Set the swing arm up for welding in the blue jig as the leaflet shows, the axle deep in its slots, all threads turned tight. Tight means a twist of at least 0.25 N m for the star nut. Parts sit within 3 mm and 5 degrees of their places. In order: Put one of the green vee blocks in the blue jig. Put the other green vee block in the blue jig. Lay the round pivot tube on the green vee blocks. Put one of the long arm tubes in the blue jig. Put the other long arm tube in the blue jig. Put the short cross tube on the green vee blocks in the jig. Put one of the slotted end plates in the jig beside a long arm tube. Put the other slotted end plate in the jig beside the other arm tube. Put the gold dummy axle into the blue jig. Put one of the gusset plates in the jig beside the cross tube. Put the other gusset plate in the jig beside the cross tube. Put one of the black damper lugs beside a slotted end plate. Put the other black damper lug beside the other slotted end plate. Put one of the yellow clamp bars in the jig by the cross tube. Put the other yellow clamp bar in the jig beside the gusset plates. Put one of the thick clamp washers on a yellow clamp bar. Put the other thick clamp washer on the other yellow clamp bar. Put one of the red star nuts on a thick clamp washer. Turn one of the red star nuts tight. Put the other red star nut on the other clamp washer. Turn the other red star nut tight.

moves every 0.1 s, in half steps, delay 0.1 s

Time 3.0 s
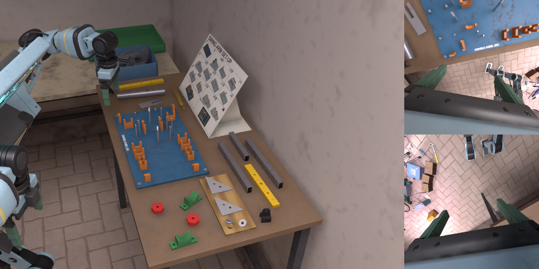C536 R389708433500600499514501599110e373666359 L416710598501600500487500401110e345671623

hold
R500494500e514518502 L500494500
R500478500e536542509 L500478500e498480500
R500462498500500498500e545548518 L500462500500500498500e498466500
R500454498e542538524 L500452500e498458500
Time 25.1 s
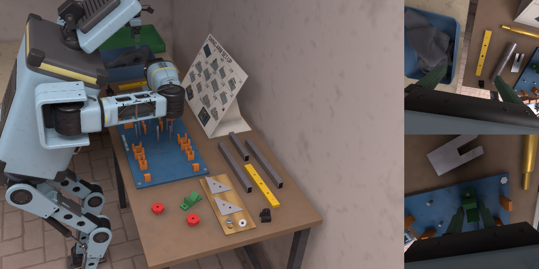C536 R456746629501600499595499531036e475686555 L427707713500600500530500405110e355679724

R504398482500504500500
R512408456498510499500
R524440417498520499500
R533472391500528500504
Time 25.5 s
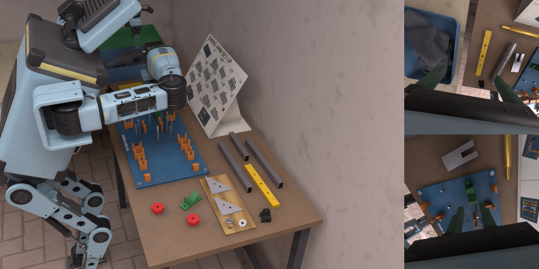C536 R458729623501600499596499526036e478677546 L426707713500600500530500405110e355679724

R539490378500530500500
R537498378499530502500
R537500379499532502500
R537500377497532501500e497496371
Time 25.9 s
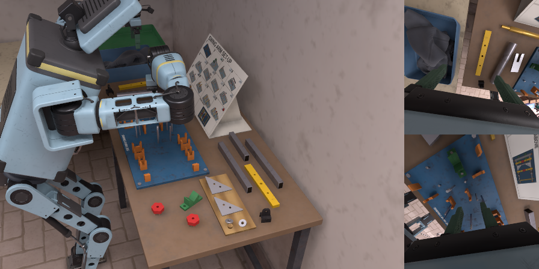C536 R465726597501600500600499504040e483677519 L427707713500600500530500405110e355679724

R537500378498530499500
R537500378498530499500
R535502377499530502500
R537502378499532502500
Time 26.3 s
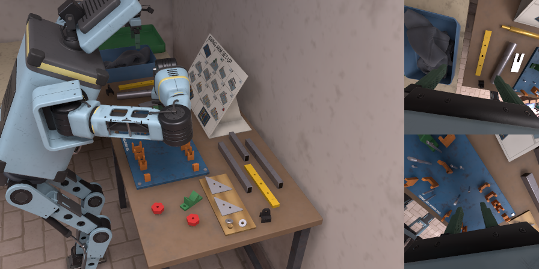C536 R474726568501600500598499479040e477677491 L427707713500600500530500405110e355679724

R537500378498532499500e444500381
R537498379498530499500e436498391
R537498379500530500500e429500402
R535500379499530502500
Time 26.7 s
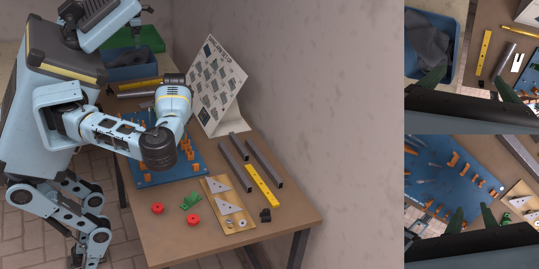C536 R481726545500600500591500459040e464678467 L426707713500600500530500405110e355679723

R537500379498530499500
R537506379498530499500
R535516383498530499500
R532536393500528500500
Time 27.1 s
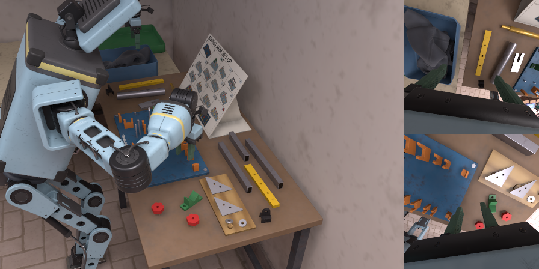C536 R488727519500600500580500440040e447679452 L426707713500600500530500405110e355679723

R527562414500522500500
R521574442498514499500
R512562470498508499500
R505540491
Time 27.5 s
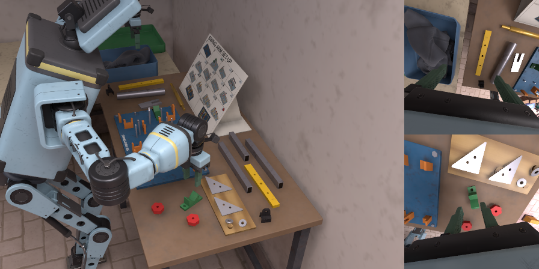C536 R493740502499600499570500429040e440682447 L426707712500600500530500405110e355679723

R500522500
hold
R499504502
R500502500
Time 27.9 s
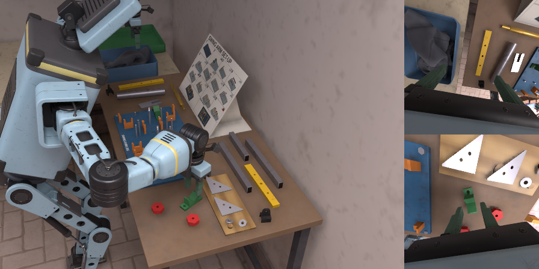C536 R493744502500600499570499429040e440682447 L426707713500600500530500405110e355679723

hold
hold
R496514501
R492530499
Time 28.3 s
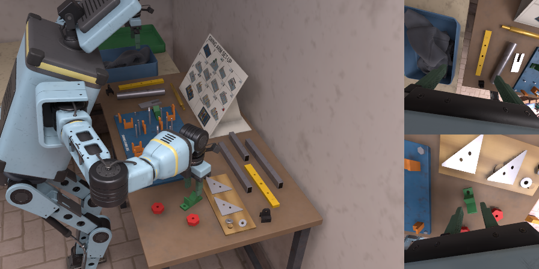C536 R492746502500600499570499429040e440683447 L426707713500600500530500405110e355679723

R492546498
R494556498
R496548499
R500532500
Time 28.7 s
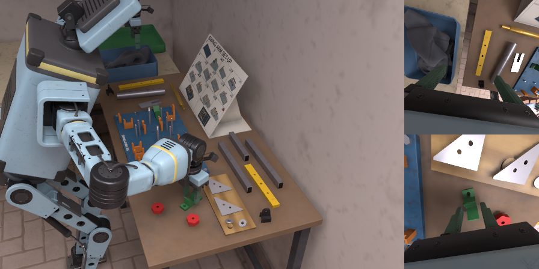C536 R491756501500600499570499429040e440684447 L427707713500600500530500405110e355679723

R500514500
R500504500
hold
R500500500500500500460
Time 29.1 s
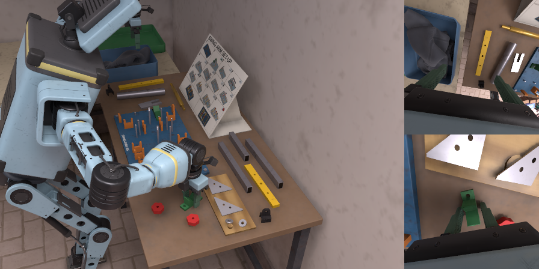C536 R491757501500600499570499429040e440685447 L426707713500600500530500405110e355679723

hold
hold
hold
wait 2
R500484500
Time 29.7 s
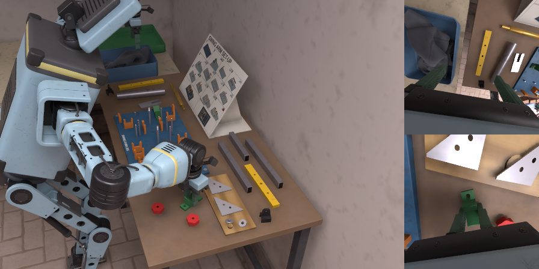C536 R491757501500600499570499429026e440685447 L427707713500600500530500405110e355679723

R500466500
R499434504
R494408511500498500500
R487392527500492500500
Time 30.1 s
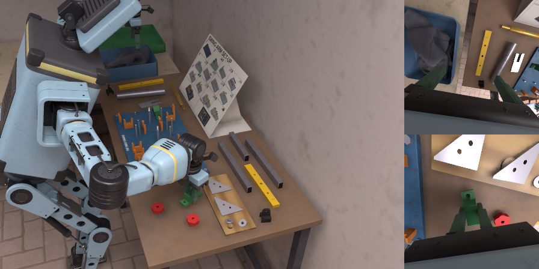C536 R491748502500600499570499429026e439683447 L427707713500600500530500405110e355679723

R476394549500486500500
R463416576500480500500e539482521
R452442598500474500500e554482534
R446468611500470500500e568484549
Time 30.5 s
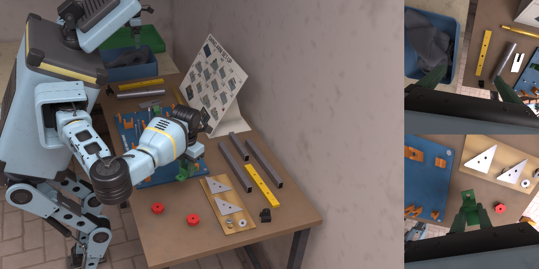C536 R484727517501600499580499439026e446679451 L426707713500600500530500405110e355679724

R444488616499468502500
R444496616501470503500
R444498616502470501500
R442500616502468501500
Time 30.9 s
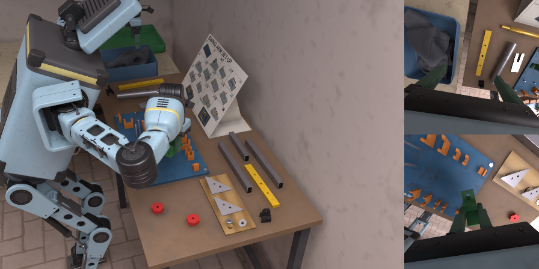C536 R474725539500600499590499456026e463678466 L427707713500600500530500405110e356679724

R441500618500468500500e577488615
R442500616500470500500e567486624
R444498616502470501500e555490635
R444500616501470503500e544494638
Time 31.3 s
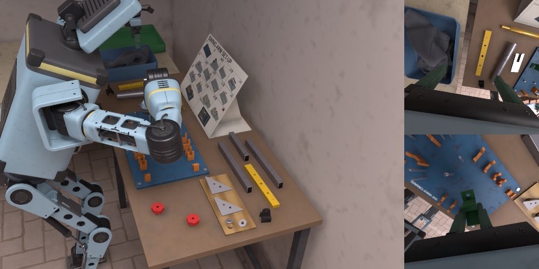C536 R460725567501600499598499481026e478676493 L427707713500600500530500405110e355679724

R442498616501470503500e530490642
R442498616500468500500
R442498616500468500500
R444502616502470501500
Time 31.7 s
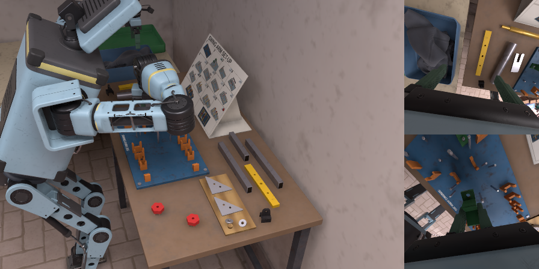C536 R449726589501600498600499502026e482674524 L427707713500600500530500405110e355679723

R444508614502470501500
R446526609502470501500
R451548600502474501500
R465574575502482501500
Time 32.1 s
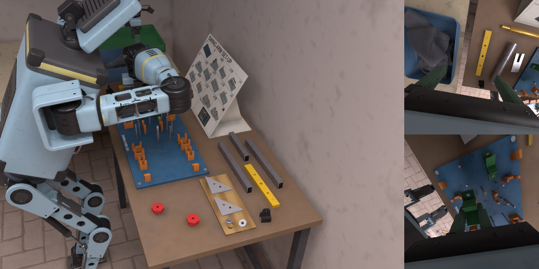C536 R438730613500600499597500524026e477678551 L426707713500600500530500405110e355679723

R478590550502488501500
R490578524502494501500
R499554508
R504528501
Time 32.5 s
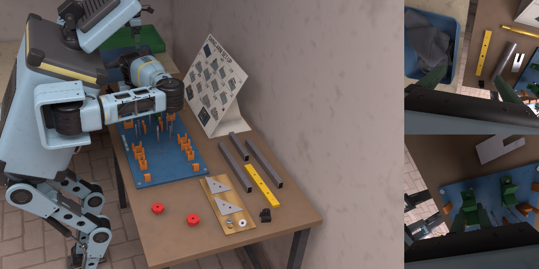C536 R433746622500600499595500531026e474687557 L427707713500600500530500405110e355679723

R503512499
hold
R501500498
hold
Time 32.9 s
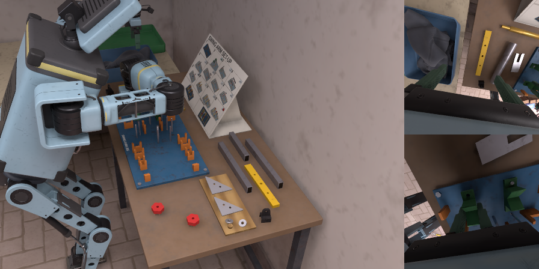C536 R433749622500600499595500531026e474688557 L427707713500600500530500405110e355679724

R500500500
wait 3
R504498501501498498500
R507500504499498497500
R505502504
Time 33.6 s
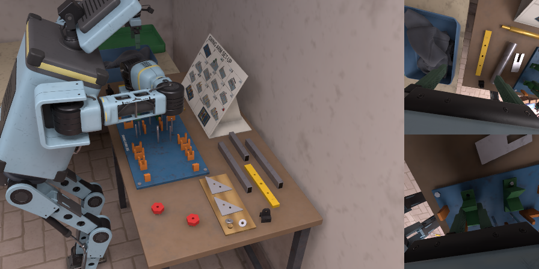C536 R434750623501600499595499532026e474688557 L427707713500600500530500405110e355679724

R502506501
R501508498
R501508498
R500508500
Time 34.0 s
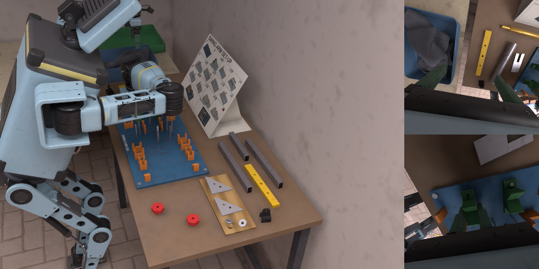C536 R434752623501600499595499532026e473688557 L427707713500600500530500405110e355679724

R502508501
R500508500
R500508500
R500508500
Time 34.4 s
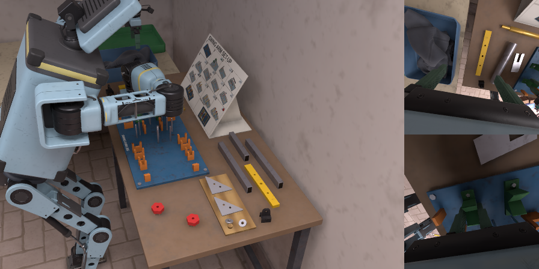C536 R435754623502600499595499532026e473690557 L427707713500600500530500405110e355679724

R500508500
hold
R500502500
hold
hold
R500498500
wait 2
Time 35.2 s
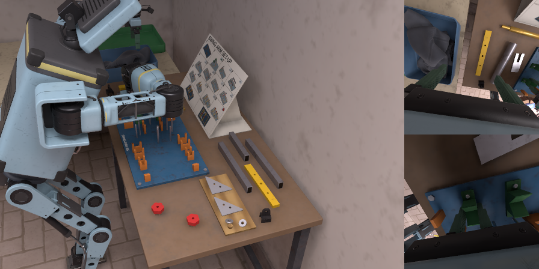C536 R435754623501600499595499532026e473690557 L427707713500600500530500405110e355679724

hold
R500500500500500500510
hold
hold
hold
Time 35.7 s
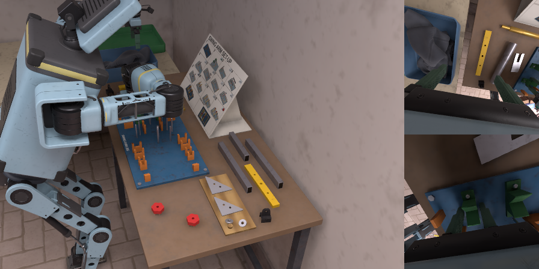C536 R435754623501600499595499532036e473690557 L427707713500600500530500405110e355679724

R500496500
R500482500
R500460500 L502504494500500500460
R498428499 L504512480500502500460
R502404492 L507526458500502500460
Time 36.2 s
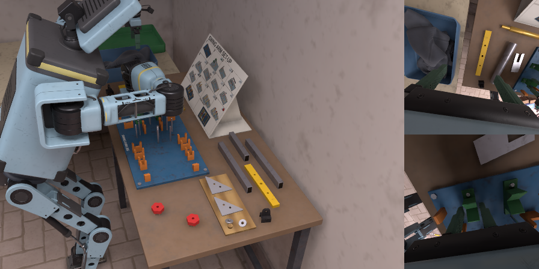C536 R435748623501600499595499532036e474686557 L427708712500600500530500404094e356679724

R512394476 L514544429500504500461
R524406451 L520560406500506500500
R543438417500498500500 L523568394501506498500
R557466394500498500497 L523570394501506498500
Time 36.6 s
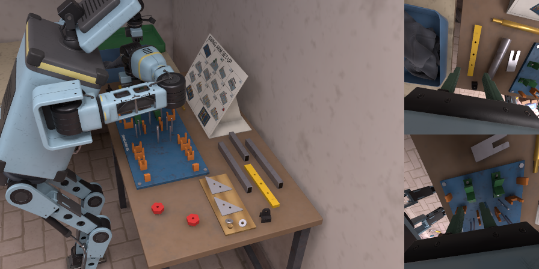C536 R438728616502600499595499532036e478676547 L430718696500600500526501404048e363682724

R561482383 L521570395498506499500e565524494
R561488383 L517564413498504499500e562522490
R560490385 L511550447
R561490383e495502360 L504536474498502499500
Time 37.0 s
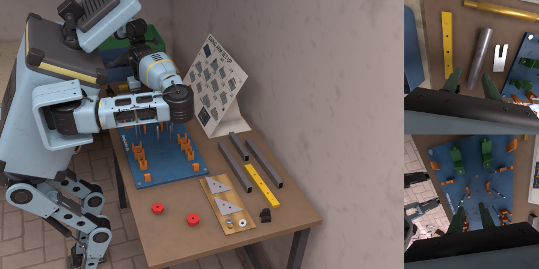C536 R451723591501600500595499533033e482676518 L434733676500600501523501403048e375688722

R561488383e481498355 L501518490
R561488383e468500357 L501508498
R561490383e455504364
R561490383e445508371 L499502502
